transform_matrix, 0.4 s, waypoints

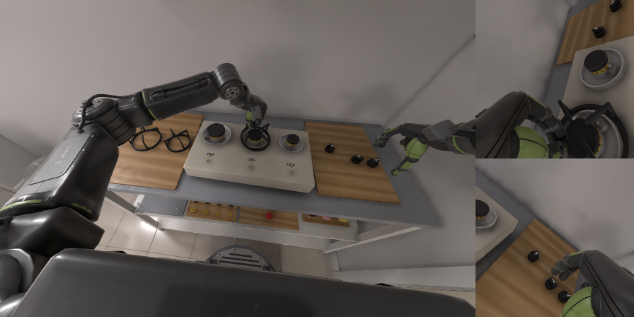R 397 -375 201, 0 1 -100, 100 0 0, 78, tips 15 0 125, 24 93 125, 7 94 125, -10 41 65, -22 39 59. L 553 -4 146, 10 8 -99, -65 76 0, 0, tips 16 -40 124, 24 -55 125, 8 -54 124, -10 -43 56, -22 -42 51. Base. Camera 96 5 545, 59 6 -80, 10 -99 0
right matrix: -0.003 1.000 0.000 0.397 1.000 0.003 0.010 -0.375 0.010 0.000 -1.000 0.201; gripper: 0.078; thumb: 0.015 0.000 0.125; index: 0.024 0.093 0.125; middle: 0.007 0.094 0.125; ring: -0.010 0.041 0.065; little: -0.022 0.039 0.059
left matrix: -0.756 -0.648 0.096 0.553 -0.643 0.762 0.081 -0.004 -0.126 0.000 -0.992 0.146; gripper: 0.000; thumb: 0.016 -0.040 0.124; index: 0.024 -0.055 0.125; middle: 0.008 -0.054 0.124; ring: -0.010 -0.043 0.056; little: -0.022 -0.042 0.051
base: 0.000 0.000 0.000

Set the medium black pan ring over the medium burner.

right matrix: -0.003 1.000 0.000 0.397 1.000 0.003 0.010 -0.374 0.010 0.000 -1.000 0.201; little: -0.021 0.039 0.059
left matrix: -0.755 -0.648 0.095 0.561 -0.643 0.761 0.081 0.004 -0.125 -0.001 -0.992 0.131; thumb: 0.018 -0.073 0.106; index: 0.021 -0.041 0.119; middle: 0.004 -0.038 0.115; ring: -0.010 -0.044 0.056; little: -0.021 -0.042 0.051
